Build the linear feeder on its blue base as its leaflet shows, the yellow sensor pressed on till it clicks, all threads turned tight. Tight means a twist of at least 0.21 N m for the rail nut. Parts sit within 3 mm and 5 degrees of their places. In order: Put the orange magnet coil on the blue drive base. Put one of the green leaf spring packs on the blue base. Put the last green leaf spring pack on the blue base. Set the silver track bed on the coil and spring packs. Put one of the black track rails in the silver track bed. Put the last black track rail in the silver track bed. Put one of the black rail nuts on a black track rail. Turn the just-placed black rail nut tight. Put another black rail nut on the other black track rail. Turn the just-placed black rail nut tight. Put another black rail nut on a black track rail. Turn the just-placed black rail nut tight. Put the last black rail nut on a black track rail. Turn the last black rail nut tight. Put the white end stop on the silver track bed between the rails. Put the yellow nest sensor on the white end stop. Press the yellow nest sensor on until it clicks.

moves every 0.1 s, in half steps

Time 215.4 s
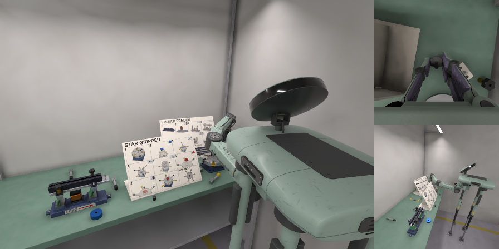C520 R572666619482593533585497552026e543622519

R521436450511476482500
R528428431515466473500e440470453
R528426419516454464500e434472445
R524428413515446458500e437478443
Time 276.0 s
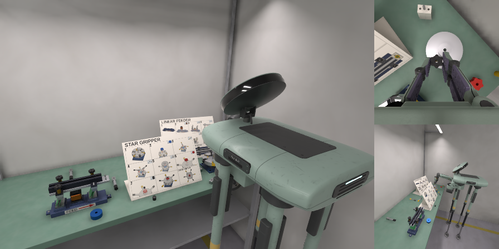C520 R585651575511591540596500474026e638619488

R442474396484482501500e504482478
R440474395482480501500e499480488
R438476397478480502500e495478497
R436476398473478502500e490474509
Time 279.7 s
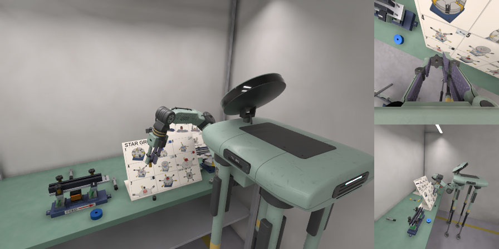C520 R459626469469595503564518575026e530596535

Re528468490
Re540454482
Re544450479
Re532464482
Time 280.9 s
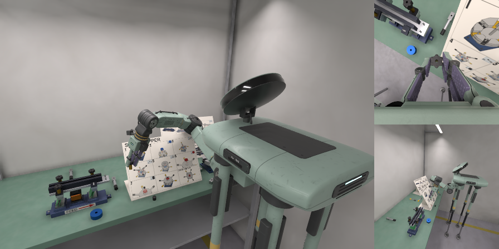C520 R433626462461591509554515583026e510599527

R385508463524496512500e410500429
R383510464526498511500e412508422
R385512463524500510500e417512416
R393516463519502509500e431506416
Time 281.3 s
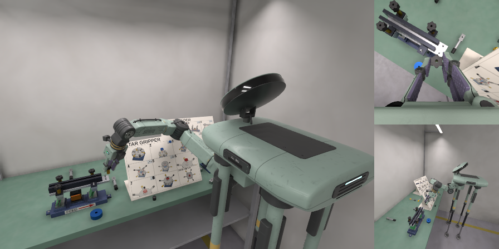C520 R409629455456586524553503585026e491600511

R404514464515502508500e446502422
R427516472511502507500e461506440
R453516483e475508464
R477514492503500503500
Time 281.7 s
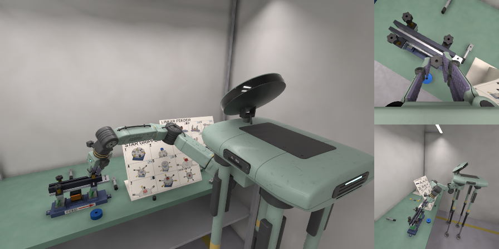C520 R395632450454583530555500584026e482602498

R493512498
R499512498
R500508500
hold
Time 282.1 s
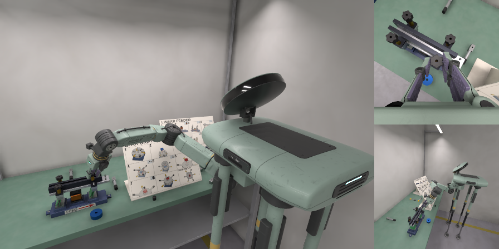C520 R395634450453583531554500584026e481603497

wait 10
R501500502
hold
hold
hold
R502502499
R502504499
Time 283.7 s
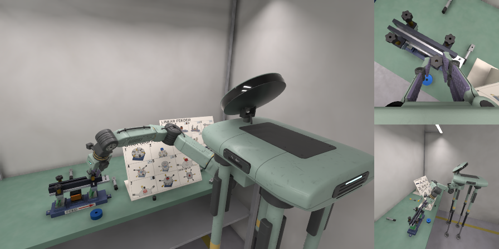C520 R395634450453583531554500584026e482603498

R502506499
R501508498
R501510498
R501512498
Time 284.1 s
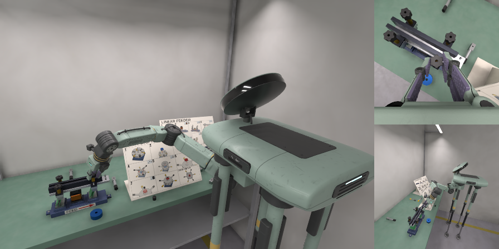C520 R396636449453583531555500584026e481603498

R500512500
R500510500
R500510500
R500510500
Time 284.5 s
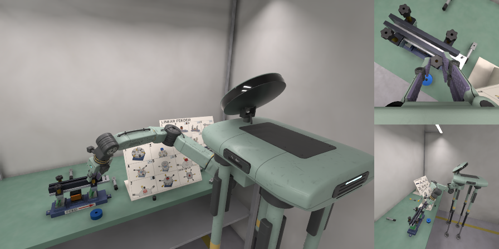C520 R396638449453583531554500584026e481605499

R500510500
R500508500
hold
hold
hold
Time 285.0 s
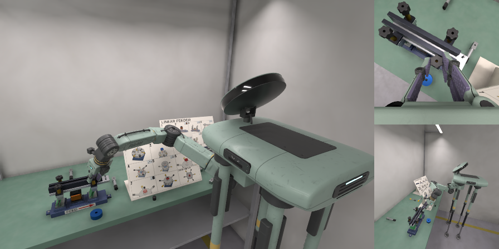C520 R396639449453583531554500584026e481605499

R501504502499500498513
hold
R501504502500500500500
hold
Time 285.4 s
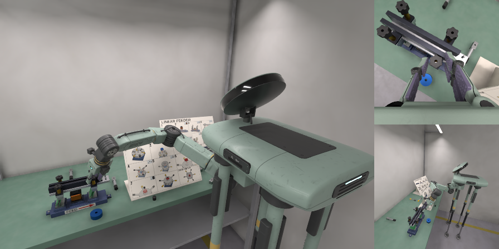C520 R396640450453583531554500584039e481606499

hold
hold
R500500500497500497500
R500498500493500492500
R498498501489500484500
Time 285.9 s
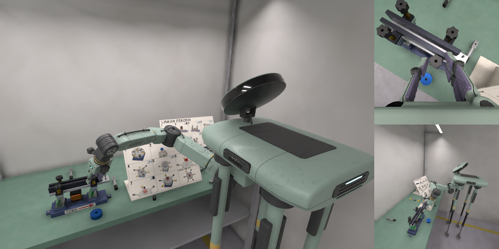C520 R396640450456585529554500584039e481606499

R496498501484500474500
R494500502480500466500
R496498501476500461500
R497498503476500461500e481508456
